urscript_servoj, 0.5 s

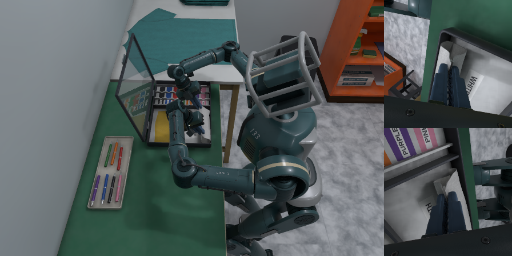R joints 77 70 -78 108 113 -109 -45, 317 -312 64, -51 16 -85, -86 0 52, 4. L joints 86 -5 -89 79 117 -84 -5, 305 -150 67, -50 -18 -85, 86 0 -51, 4. Torso joints 263. Base. Camera 315 786 1148, 2 -66 -75, -100 -3 0
servoj([1.3512, 1.2149, -1.3672, 1.8831, 1.9784, -1.9014, -0.7823]) # right
rq_move(247) # right
servoj([1.5086, -0.0841, -1.5469, 1.3805, 2.0493, -1.4639, -0.0867]) # left
rq_move(247) # left
set_torso([0.263])
set_base([0.000, 0.000, 0.0000])

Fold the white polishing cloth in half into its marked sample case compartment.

servoj([1.3092, 1.0538, -1.3974, 1.6379, 1.9145, -1.9229, -0.8703]) # right
rq_move(242) # right
servoj([1.4347, -0.1368, -1.5599, 1.1112, 2.0433, -1.5494, -0.2865]) # left
rq_move(243) # left
